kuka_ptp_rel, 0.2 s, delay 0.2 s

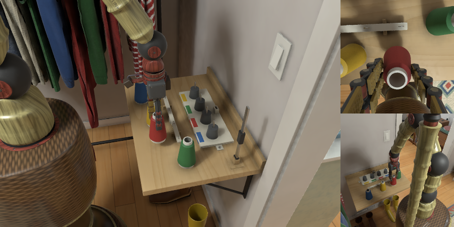R joints 9 -2 36 116 1 29 -1, 436 -48 126, 1 -1 -100, -16 -99 1, 47. Torso joints 245. Base. Camera 221 -722 786, 27 69 -67, 93 -37 0

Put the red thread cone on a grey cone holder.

PTP_REL {A1 -1.40, A2 3.40, A3 -2.34, A4 -5.62, A5 -0.21, A6 4.48, A7 1.65}
GRIP(39.0)
